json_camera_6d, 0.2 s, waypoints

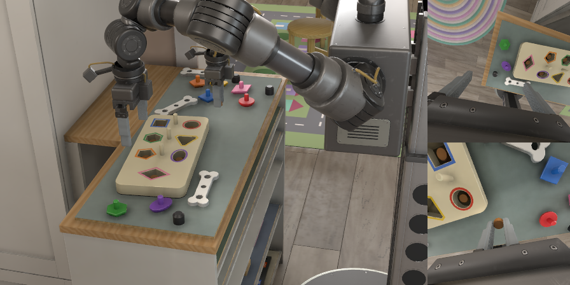R 14 -121 2056, 4 86 51, 25 -50 83, 21. L -175 -34 1581, 4 86 51, 22 -50 84, 110. Base. Camera 1024, -4 -86 -51
{"right": {"position": [0.014, -0.121, 2.056], "rotation": [-0.967, -0.092, 0.237, 0.251, -0.503, 0.827], "gripper": 0.021}, "left": {"position": [-0.175, -0.034, 1.581], "rotation": [-0.976, -0.078, 0.204, 0.215, -0.502, 0.838], "gripper": 0.110}, "base": [0.000, 0.000, 0.000]}

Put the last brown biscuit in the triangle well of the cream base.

{"right": {"position": [-0.021, -0.091, 2.012], "rotation": [-0.968, -0.091, 0.233, 0.247, -0.501, 0.830], "gripper": 0.017}, "left": {"position": [-0.175, -0.033, 1.581], "rotation": [-0.976, -0.078, 0.204, 0.215, -0.502, 0.838], "gripper": 0.110}, "base": [0.000, 0.000, -0.001]}
